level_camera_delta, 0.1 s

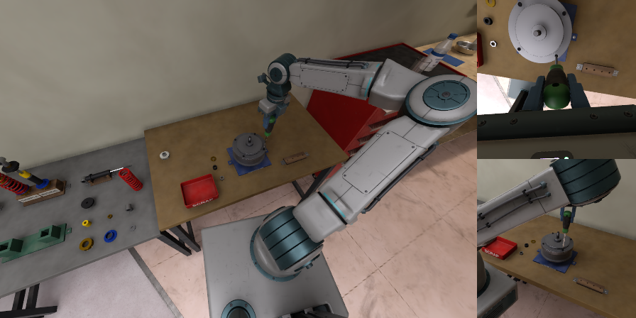R 122 524 534, -4 100 3, 80 1 60, 31. Base. Head -12 55. Camera 796, 0 82 57, 100 0 0

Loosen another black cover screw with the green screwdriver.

R500501500500500500490 B500500500 E500500
